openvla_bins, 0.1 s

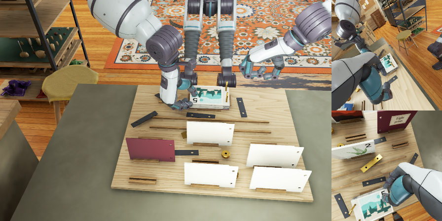R 85 -44 1049, 63 19 75, -54 81 24, 17, tips 21 40 153, 30 76 154, 6 77 155. L 311 -104 1013, 6 71 70, 99 5 -13, 13, tips 24 -35 134, 26 -82 135, 9 -54 93. Base. Camera 772, -5 -71 -70

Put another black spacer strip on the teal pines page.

120 120 118 124 129 128 35 128 128 128 128 128 128 128 128 128 110 133 129 128 136 135 28 128 128 128 128 128 128 128 128 128 128 128 128
